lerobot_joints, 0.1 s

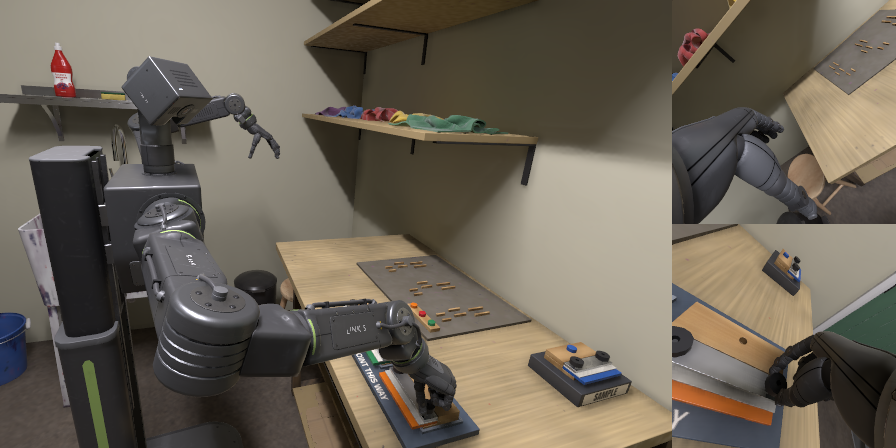R joints 104 88 -120 107 54 -48 55, 477 -473 58, 0 -1 -100, 94 -34 0, 5, tips 2 26 105, 24 50 106, 6 37 61, -8 34 54, -18 33 49. L joints 38 119 -15 108 115 -70 10, 378 448 373, 0 0 -100, -100 0 0, 81, tips 13 10 103, 18 -89 104, 3 -90 105, -11 -90 102, -24 -88 86. Torso joints 664. Base. Camera 95 -868 559, 39 87 -31, 92 -39 6
{"right_j1.pos": 103.6, "right_j2.pos": 88.1, "right_j3.pos": -120.4, "right_j4.pos": 107.1, "right_j5.pos": 54.1, "right_j6.pos": -48.1, "right_j7.pos": 55.2, "right_grip.pos": 6, "right_thumb_x.pos": 2.3, "right_thumb_y.pos": 26.3, "right_thumb_z.pos": 105.3, "right_index_x.pos": 24.4, "right_index_y.pos": 49.7, "right_index_z.pos": 106.0, "right_middle_x.pos": 5.5, "right_middle_y.pos": 37.4, "right_middle_z.pos": 61.1, "right_ring_x.pos": -8.3, "right_ring_y.pos": 34.5, "right_ring_z.pos": 54.4, "right_little_x.pos": -18.2, "right_little_y.pos": 33.1, "right_little_z.pos": 49.2, "left_j1.pos": 38.2, "left_j2.pos": 119.0, "left_j3.pos": -14.8, "left_j4.pos": 108.4, "left_j5.pos": 115.0, "left_j6.pos": -69.7, "left_j7.pos": 9.8, "left_grip.pos": 100, "left_thumb_x.pos": 12.6, "left_thumb_y.pos": 10.4, "left_thumb_z.pos": 103.3, "left_index_x.pos": 17.7, "left_index_y.pos": -89.1, "left_index_z.pos": 104.2, "left_middle_x.pos": 3.4, "left_middle_y.pos": -89.6, "left_middle_z.pos": 105.2, "left_ring_x.pos": -10.5, "left_ring_y.pos": -90.1, "left_ring_z.pos": 102.1, "left_little_x.pos": -23.6, "left_little_y.pos": -87.9, "left_little_z.pos": 85.7, "t1.pos": 664.4, "forward.pos": 0.0, "left.pos": 0.0, "turn_left.pos": 0.0}

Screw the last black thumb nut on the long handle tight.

{"right_j1.pos": 103.6, "right_j2.pos": 88.1, "right_j3.pos": -120.4, "right_j4.pos": 107.1, "right_j5.pos": 54.0, "right_j6.pos": -48.1, "right_j7.pos": 55.2, "right_grip.pos": 0, "right_thumb_x.pos": 14.3, "right_thumb_y.pos": 36.3, "right_thumb_z.pos": 102.3, "right_index_x.pos": 17.7, "right_index_y.pos": 38.4, "right_index_z.pos": 100.9, "right_middle_x.pos": 5.5, "right_middle_y.pos": 37.3, "right_middle_z.pos": 61.2, "right_ring_x.pos": -8.3, "right_ring_y.pos": 34.5, "right_ring_z.pos": 54.5, "right_little_x.pos": -18.0, "right_little_y.pos": 33.1, "right_little_z.pos": 49.3, "left_j1.pos": 38.2, "left_j2.pos": 119.0, "left_j3.pos": -14.8, "left_j4.pos": 108.4, "left_j5.pos": 115.0, "left_j6.pos": -69.8, "left_j7.pos": 9.8, "left_grip.pos": 100, "left_thumb_x.pos": 12.6, "left_thumb_y.pos": 10.4, "left_thumb_z.pos": 103.3, "left_index_x.pos": 17.7, "left_index_y.pos": -89.1, "left_index_z.pos": 104.2, "left_middle_x.pos": 3.4, "left_middle_y.pos": -89.6, "left_middle_z.pos": 105.2, "left_ring_x.pos": -10.5, "left_ring_y.pos": -90.1, "left_ring_z.pos": 102.1, "left_little_x.pos": -23.6, "left_little_y.pos": -87.9, "left_little_z.pos": 85.7, "t1.pos": 664.4, "forward.pos": 0.0, "left.pos": 0.0, "turn_left.pos": 0.0}
